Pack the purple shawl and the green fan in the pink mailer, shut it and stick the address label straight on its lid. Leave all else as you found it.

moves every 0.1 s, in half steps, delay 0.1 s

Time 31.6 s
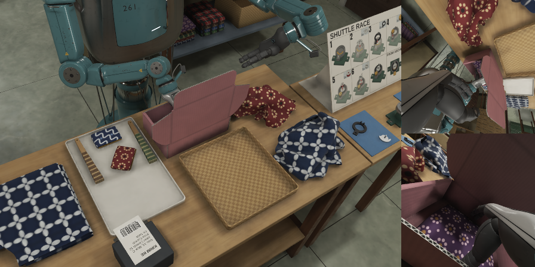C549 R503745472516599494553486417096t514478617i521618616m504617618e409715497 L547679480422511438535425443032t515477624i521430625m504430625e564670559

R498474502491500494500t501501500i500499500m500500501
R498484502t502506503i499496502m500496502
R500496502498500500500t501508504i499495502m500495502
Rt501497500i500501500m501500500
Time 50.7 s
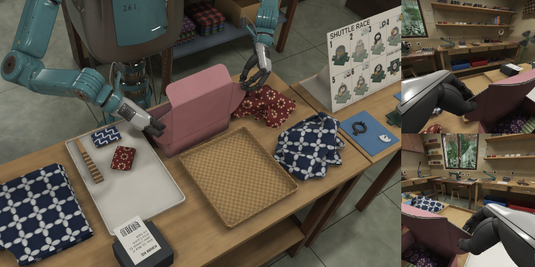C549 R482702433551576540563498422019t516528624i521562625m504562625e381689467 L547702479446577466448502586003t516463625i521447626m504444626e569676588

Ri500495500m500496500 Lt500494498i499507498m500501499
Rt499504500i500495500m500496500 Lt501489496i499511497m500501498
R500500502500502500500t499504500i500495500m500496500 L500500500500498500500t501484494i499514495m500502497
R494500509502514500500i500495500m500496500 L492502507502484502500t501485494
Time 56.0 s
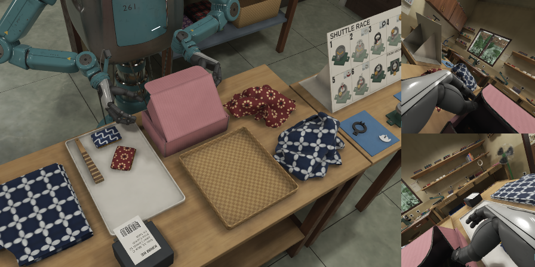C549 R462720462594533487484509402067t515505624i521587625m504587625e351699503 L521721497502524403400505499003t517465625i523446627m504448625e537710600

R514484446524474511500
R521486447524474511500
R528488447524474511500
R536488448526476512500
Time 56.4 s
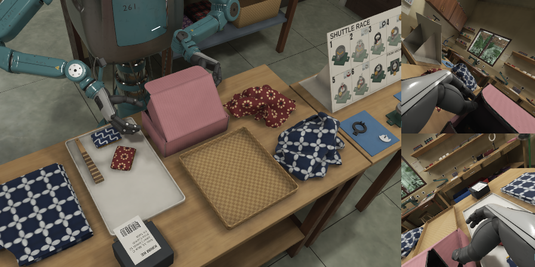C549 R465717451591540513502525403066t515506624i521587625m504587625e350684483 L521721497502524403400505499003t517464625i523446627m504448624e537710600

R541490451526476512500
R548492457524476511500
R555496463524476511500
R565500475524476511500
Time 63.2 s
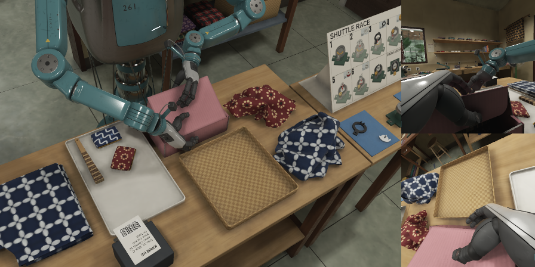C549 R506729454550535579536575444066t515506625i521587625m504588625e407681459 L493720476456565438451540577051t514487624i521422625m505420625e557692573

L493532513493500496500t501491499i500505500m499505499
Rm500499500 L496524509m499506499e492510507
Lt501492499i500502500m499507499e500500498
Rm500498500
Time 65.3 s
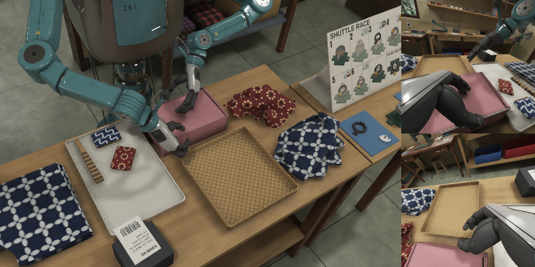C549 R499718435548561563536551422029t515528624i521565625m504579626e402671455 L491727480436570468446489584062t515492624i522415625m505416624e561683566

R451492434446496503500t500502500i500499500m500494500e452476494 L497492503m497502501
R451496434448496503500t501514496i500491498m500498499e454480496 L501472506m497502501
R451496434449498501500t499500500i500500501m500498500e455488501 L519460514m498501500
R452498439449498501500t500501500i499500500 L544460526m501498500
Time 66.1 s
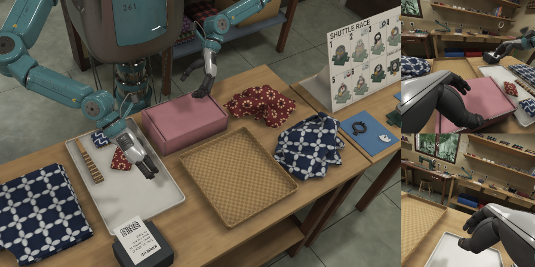C549 R478717405543590503540483410021t515530625i521565626m504566626e382666455 L506716491436570470446487583062t515492624i522415625m504415625e570671579

R450506436447496501500 L590486558503500495500
R451506434447496501500 L586490555502500492500
R451506434446498503500 L572494546501502494500
R452506437448498503500 L554496534503502497500
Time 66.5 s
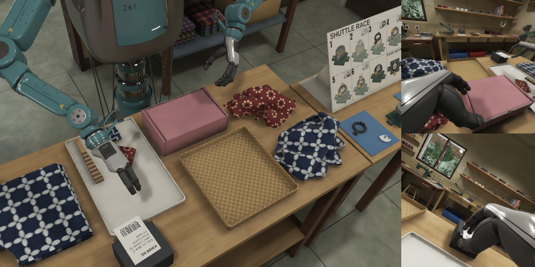C549 R467718389542585469543451424022t515529625i521565626m504566625e376673459 L525713503439573471446488583062t515492624i522415625m504415625e574660599

R460508447456498503500 L529498516
R469508461469498502500 L509502504
R482506478482500500500
L500500500
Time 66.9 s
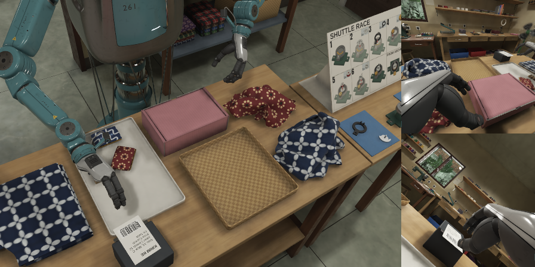C549 R459719379542574447545433441022t515529625i521565626m504566625e376685466 L531713506439574472447488584062t515492624i521415625m504415625e573656606

hold
hold
R508518491
R514536483
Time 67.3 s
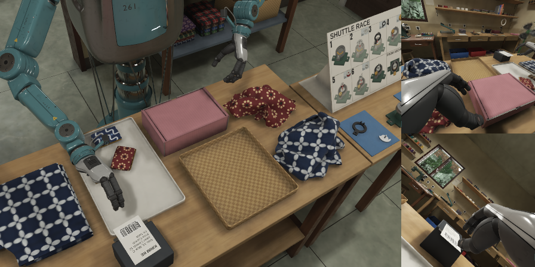C549 R459719378542573446545431442022t515529625i521565626m504566625e377688467 L530713506439574472447488584062t515492624i521415625m504415625e573656606

R519544477
R520540476500502500500
R520528476
R520516476
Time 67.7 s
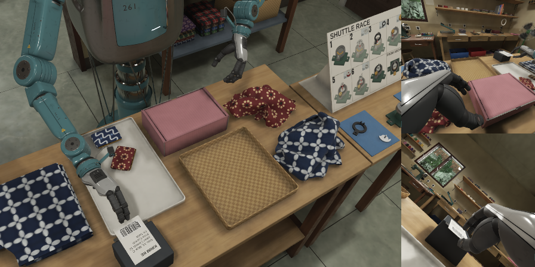C549 R463728373542573446544432442022t515529625i521565626m504566625e389693469 L530713506439574472447488584062t515492624i522415625m504415625e573656605

R518506475
R517502477
R511502488
R505500497
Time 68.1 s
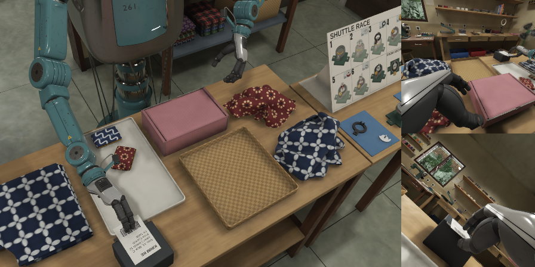C549 R467730368542573446544432442022t515529625i521565626m504566625e400693467 L530713506439574472447488584062t515492624i522415625m504415625e573656605

hold
hold
Rt500504500i500497500m500497500
Rt500506500i500494500m500495500
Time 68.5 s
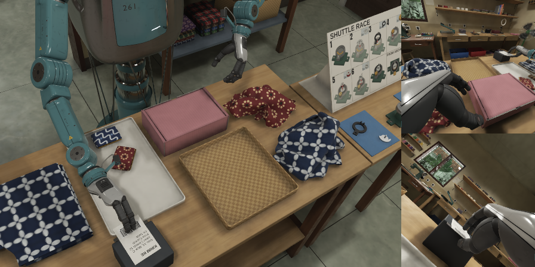C549 R467730368542573446544432442022t515529625i521565626m504566625e401692467 L530713506439574472447488584062t515492624i521415625m504415625e573656605

Rt500506500m500495500
Rt500506500i500494500m500495500
Rt500506500i500494500m500495500
Rt500506500i500494500m500495500
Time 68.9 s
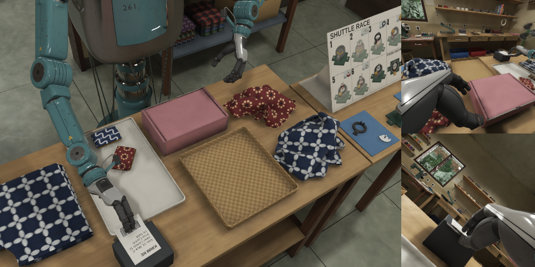C549 R467730368542573446544432442009t515536625i521559626m505560626e401692467 L530713506439574472447488584062t515492624i521415625m504415625e573656605

Rt500506500i500494500m500495500
Ri500498500m500495500
Rt500504499i500496499m500499499
Rt501508497i499493497m500498498
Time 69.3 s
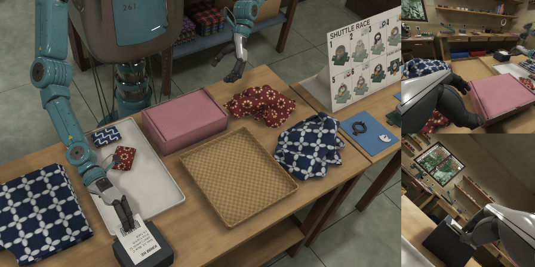C549 R467729368542573445544431442001t515539625i521556627m504556626e401692467 L530713506439574472447488584062t515492624i521415625m504415625e573656605

Rt502513495i499490496m500496497
Rt502514494i499488495m500495497
hold
Rt501512496m500495498
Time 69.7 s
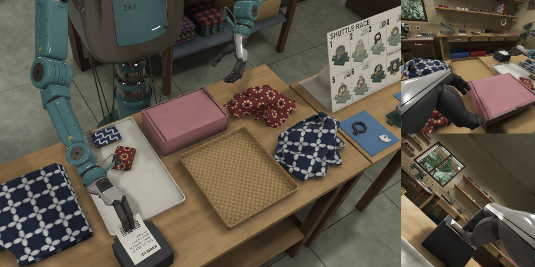C549 R467729368542573445544431442000t515543624i522555626m504556625e401692467 L530713506439574472447488584062t515492624i521415625m504415625e573656605

Rt501511496
hold
hold
R500490500 Lt500494500i500506500m500506500
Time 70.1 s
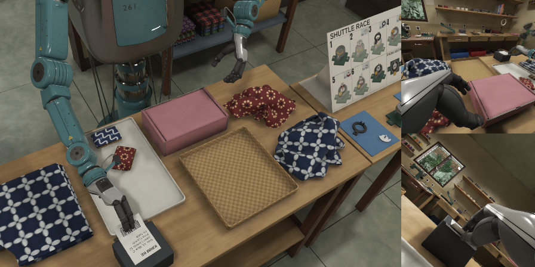C549 R467729368542573445544431442000t515543624i522555626m504555625e401692467 L530713506439574472447488584062t515492624i521415625m504415625e573656605

R500474498 Lt500489500i500512500m500511500
R500462498 Lt500488500i500512500m500512500
R498460502 Lt500489500i500512500m500512500
R494450507 L498500498500500498500t500490500i500505500m500505500
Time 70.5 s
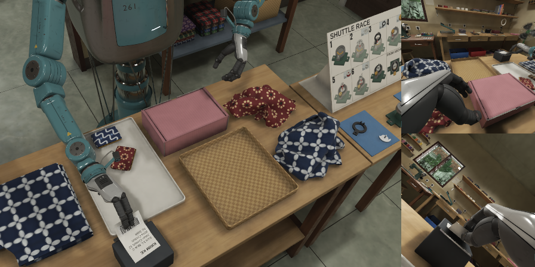C549 R467724368541573445544432442000t515543624i522553625m504555625e397690465 L530713506439574472447488584041t515482625i521426625m504426625e573656605

R488444516500498500500 L499502494t500492500i500504500m500505500
R475444531500490500500 L498502489500500498500t500497500i500504500m500504500
R463450549502482500500 L496500489501500496500t500499500i500502500m500502500e504498482
R465456570502472500500 L497500487501500496500t501489497i499508498m500505498
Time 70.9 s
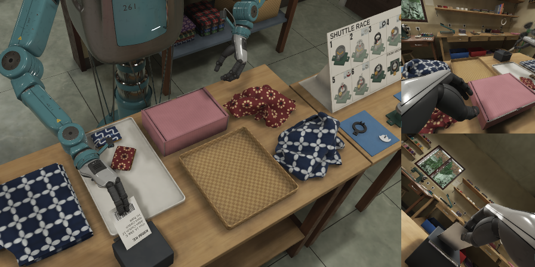C549 R463712373544573447547432444000t515543624i522553625m504555625e384682461 L530713504440575472447488584027t515474625i521432625m504432626e574656604

R476466585504466501500 L497502487501500496500t500497500i500501500m500501500
R503480593504462499500 L497502485501500496500t500490498i500506499m500504499
R527490594502460498500 L497502483501500496500t499505501i500498501m500499501
R542496593502460498500 L498502481501502494500
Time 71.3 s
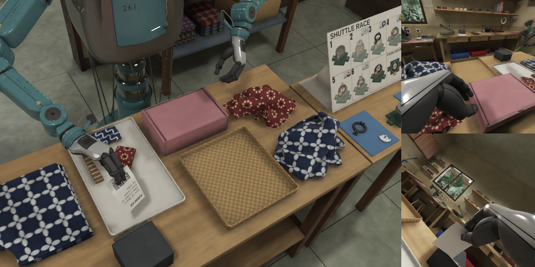C549 R461706391555574461559433455000t515543624i522553625m504555625e366673463 L530713502443577473446489584016t516467623i521437625m504435625e574657600

R546498592502460498500 L496502481501502494500
R546498592502462500500 L494502480503500495500
R546500592502462500500e505500497 L496502479503500495500
R546500590502462498500 L496502479
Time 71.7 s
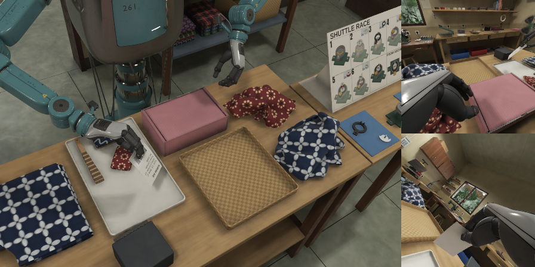C549 R471706412563574479569433473000t515543624i522553625m504555625e364671463 L529714497445580475447490584024t515473624i521434625m504434625e575658595

R546502590504462499500 L495502483501500496500
R546498590504462499500 L497502485501500496500
R546500592502462500500 L497502485501502496500
R548500592502464500500 L497502487501502496500
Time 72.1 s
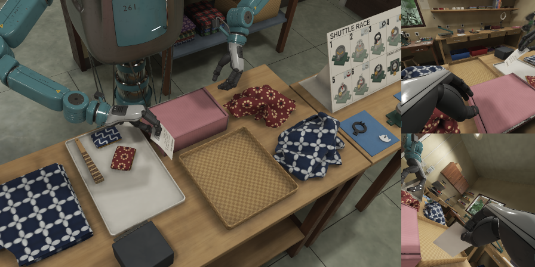C549 R481706432567574499574433491000t515543624i522553625m504555625e367671462 L528714494448582476447491584024t515473624i521434625m504434625e575659590

R548500590502464498500 L496502489501500496500
R548500590504462499500 L498500489
R546500590504462501500 L500500492500500498500
R546498590502464500500 L499500494
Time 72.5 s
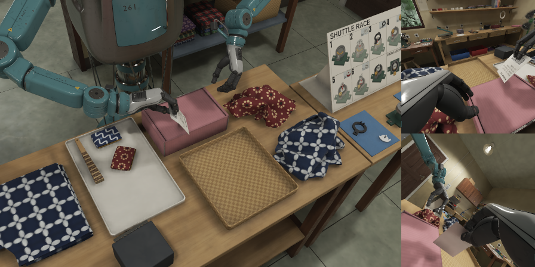C549 R491706453565574519573433510000t515543624i522553625m504555625e375672459 L528715491449583476447492584024t515473624i521434625m504434625e574659586

R547500588502466498500 L499500494500500498500
R540500572502470498500 L499500496
R528500551502478500500
R515498528500488500500
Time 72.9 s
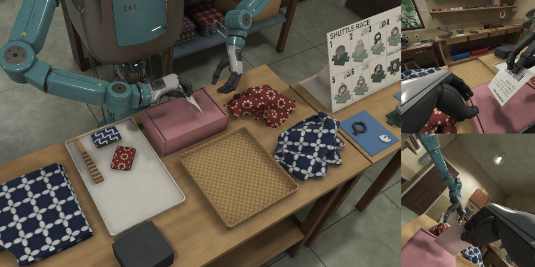C549 R500706470559573534569432526000t515543624i522553625m504555625e387674457 L527715490450584477447492584024t515473624i521434625m504434625e574659585

R504500509500496500500
hold
R500500500
R500502500 L496502499
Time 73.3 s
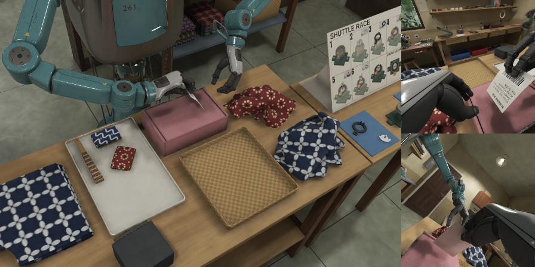C549 R501706473558573536568432529000t515543624i522553625m504555625e390674456 L527715490450583477447492584024t515473624i521434625m504434625e574659585

R500510500 L477506493
R500520500498500500500 L454508484
R498524498498498498500 L447512481e489518455
R495524495498498498500m500495497 L450514483
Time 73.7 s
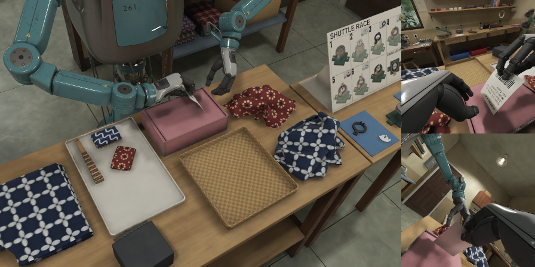C549 R501708473558573536568432529000t515543624i522553625m504555625e390675457 L521716488450583477447492584024t515473624i521434625m504434625e573662581

R484524488 L456514485500498500500
R475524484 L461514483
R473526482 L467516483
R479528485 L471518484
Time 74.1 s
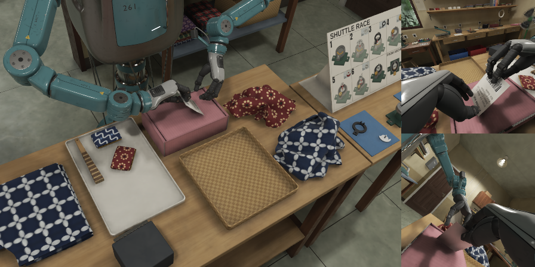C549 R497714470558573536567432530000t515543624i522553625m504555625e388678458 L512719484450583476446492584024t515473624i521434625m504434625e570666572

R484530490 L475518484
R489530494 L478518487
R491530494 L484518490
R495528495 L489520494
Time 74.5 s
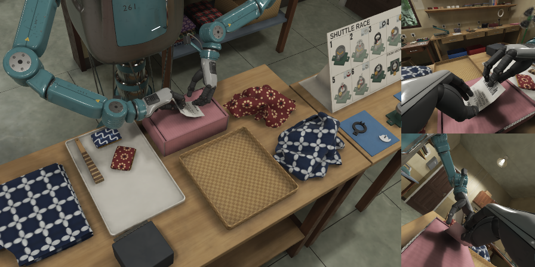C549 R494720468558573536567432530000t515543624i522553625m504555625e387681460 L507723481450583476446492584024t515473624i521434625m504434625e567670567

R498518498 L495520497e495506493
L498518500
R500500500 L502514498
L500512500
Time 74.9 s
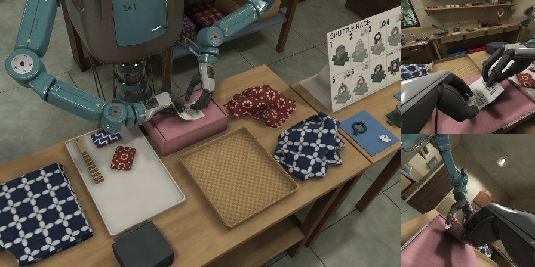C549 R494723467558573536567432530000t515543624i522553625m504555625e387683461 L506727481450583476446492584024t515473624i521434625m505434625e566672565

L500512502
Lm499498501
hold
Lm499497502
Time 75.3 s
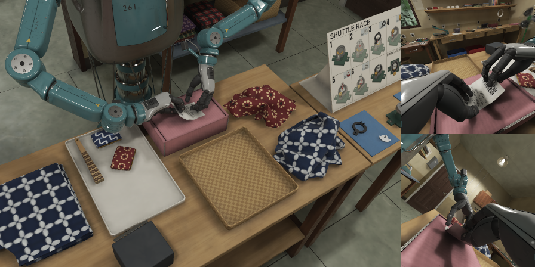C549 R494723468558573536567432530000t515543624i522553625m504555625e387683461 L506727480451583475446493584023t515473624i521434625m505436624e566673565

Rt501507497i499493497m501496498 Lm499496502
Rt500503499i500498499m500499499
Rt500499500i500501500m500501500
Rt500499500i500502500m499502500 Lm499495502
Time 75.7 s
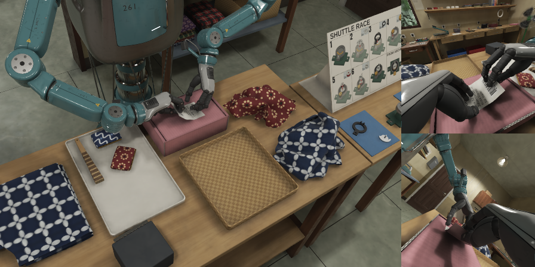C549 R494723468558573536567432530000t515542624i522553625m504555624e387683461 L506727480451583475446493584023t515473624i521434625m504435624e566673565

Rt500498500i500502500m500502500 Lm499495503
Rt500497500i500503500m500503500
Rt500492500i500506500m500506500
Rt501488500i500508500m500507500 Lm499494503
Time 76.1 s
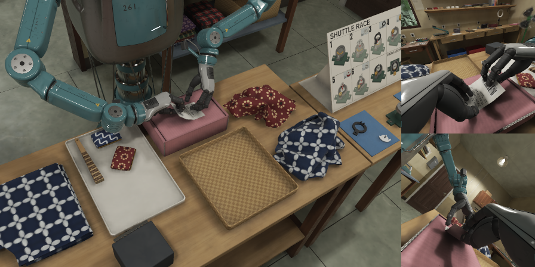C549 R494723468558573536567432530002t514540624i522556625m504558625e387683461 L506727480451583475446493584024t515473624i521434625m504435624e566673565

Rt501488500m500504501
Rt501490500
L502508502m498493503
R497502497t502496500 L502498502
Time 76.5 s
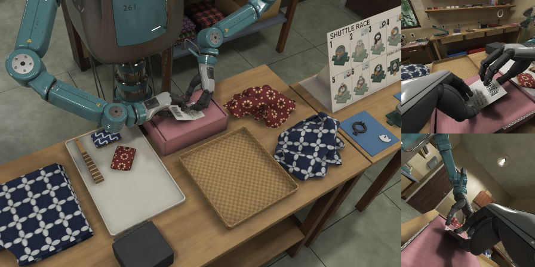C549 R494723468558573536567432530021t515527624i522563625m504563625e388683461 L506727480450583475446493584024t515473624i521434625m504435625e566673566

R498504498t501499500i499500500 L498490500
R500504500 L486490491m499495502
R500506500t500502501 L471492482m500498501
R500506500t500503501 L468496479m501504498
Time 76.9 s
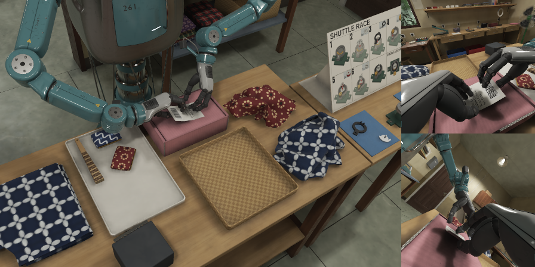C549 R494724467558573536567432530023t516525624i521563625m504563625e387683461 L504725479450583476446492584027t515473624i521434625m502428627e565673564

R500506500t500503501 L473500482m502505498
Rt500503500 L486506491
Rt499503500 L497512497
L500522500e496506499
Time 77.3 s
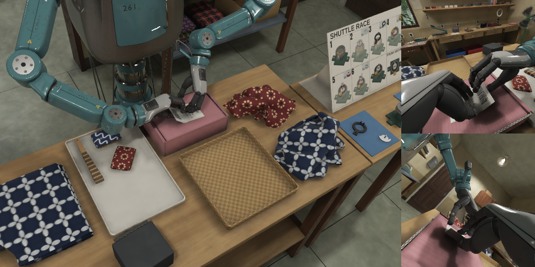C549 R494725467558573536567432530020t516529625i521563625m504563625e388684462 L499726476450584476446492584025t515473624i521434625m504433626e562675559

Rt499503500 L500526502e496508499
R497500497t499502499 L499524504
R493498494 L501520506m499498502
R490498492
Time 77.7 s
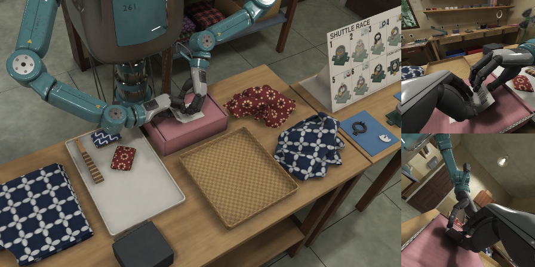C549 R493725468558573536567432530019t515530625i521563625m504563625e388684462 L499728476451583475446494584023t515473624i521434625m505436623e562675559

R484496488t500502499 L502518509m498496503
R479494483
R476492480t500503499 L505518507m498495504
R472492478 Lm498493504
